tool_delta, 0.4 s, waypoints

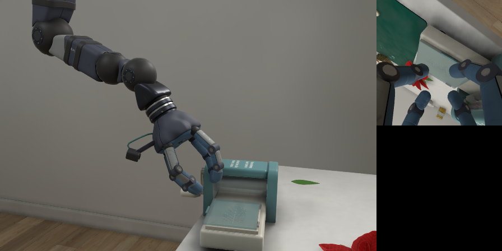R 32 253 705, 53 79 -32, 54 -2 84, 42, tips 0 -30 146, 29 0 146, 0 29 147, -29 0 147. Base. Camera 361, 0 20 98, 100 0 0

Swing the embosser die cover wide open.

R511492539501500499502t500499501i502500501m500502500r498500500
